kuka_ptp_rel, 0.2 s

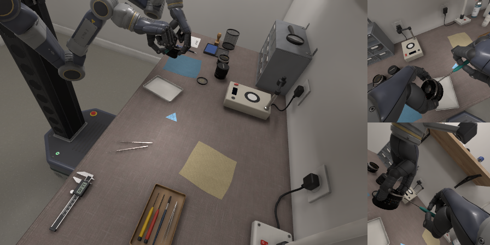R joints -63 31 31 119 -28 -74 -10, 496 6 224, 55 1 -84, 79 33 52, 0, tips 17 36 107, 19 54 107, 7 46 63, -10 43 56, -22 42 51. L joints 38 63 -55 105 59 -99 56, 476 109 187, -23 -35 -91, -97 1 24, 55, tips 16 -13 125, 24 -83 125, 6 -84 125, -10 -43 55, -22 -42 51. Torso joints 535. Camera 685 -605 596, -8 65 -75, 94 30 16

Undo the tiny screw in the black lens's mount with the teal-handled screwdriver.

R: PTP_REL {A1 0.60, A2 4.30, A3 -0.55, A4 -2.19, A5 -2.60, A6 -5.31, A7 -0.48}
R: GRIP(0.6)
L: PTP_REL {A1 0.01, A2 0.00, A3 0.01, A4 0.08, A5 0.01, A6 -0.03, A7 0.05}
L: GRIP(39.7)
